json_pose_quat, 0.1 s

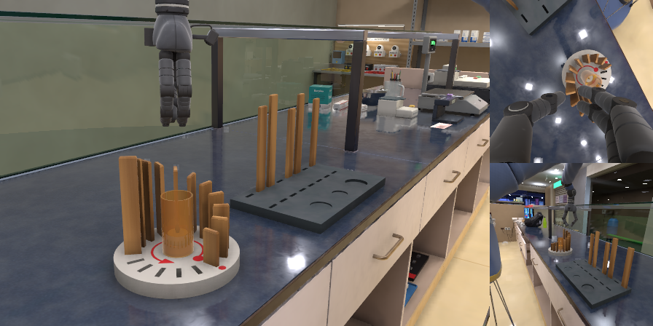R 744 196 274, -1 4 -100, -69 72 4, 21, tips 0 -22 176, 15 21 178, -15 21 178. Base. Camera 222 863 423, 46 -84 -28, -87 -48 2
{"arm": {"position": [0.744, 0.196, 0.274], "rotation": [0.005, -0.372, 0.928, 0.022], "gripper": 0.021, "thumb": [0.000, -0.022, 0.176], "index": [0.015, 0.021, 0.178], "middle": [-0.015, 0.021, 0.178]}, "base": [0.000, 0.000, 0.000]}

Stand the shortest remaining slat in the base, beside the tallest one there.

{"arm": {"position": [0.738, 0.143, 0.282], "rotation": [-0.002, -0.408, 0.913, 0.023], "index": [0.015, 0.022, 0.178]}}
